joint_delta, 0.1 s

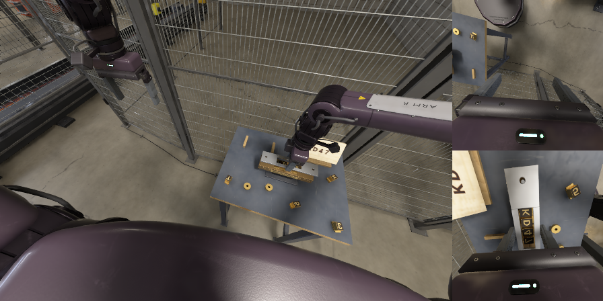R joints 105 38 -117 103 -70 8 71, 472 -175 103, -1 0 -100, -99 13 1, 52. L joints -21 137 27 99 -80 42 123, 462 355 336, 0 0 -100, 0 100 0, 110. Torso joints 772. Base. Camera 127 14 622, 56 11 -82, 19 -98 0

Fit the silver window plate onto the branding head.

R497497501498501499506490 B500500500
